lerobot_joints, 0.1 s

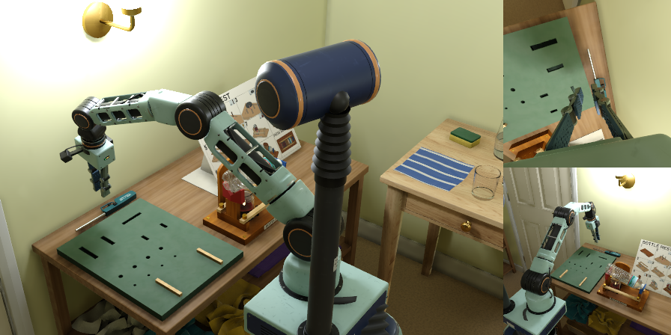R joints -6 50 4 59 -15 61 -73, 719 46 935, 20 -15 -97, 98 -2 20, 22. Torso joints 308. Base. Camera -569 975 1964, 53 -66 -53, -78 -62 0
{"j1.pos": -6.1, "j2.pos": 50.0, "j3.pos": 3.8, "j4.pos": 59.2, "j5.pos": -14.9, "j6.pos": 61.5, "j7.pos": -73.4, "grip.pos": 16, "t1.pos": 308.4, "forward.pos": 0.0, "left.pos": 0.0, "turn_left.pos": 0.0}

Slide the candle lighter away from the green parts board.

{"j1.pos": -8.7, "j2.pos": 58.3, "j3.pos": 3.7, "j4.pos": 48.7, "j5.pos": -15.2, "j6.pos": 63.5, "j7.pos": -71.8, "grip.pos": 16, "t1.pos": 308.3, "forward.pos": -0.1, "left.pos": 0.1, "turn_left.pos": 0.0}
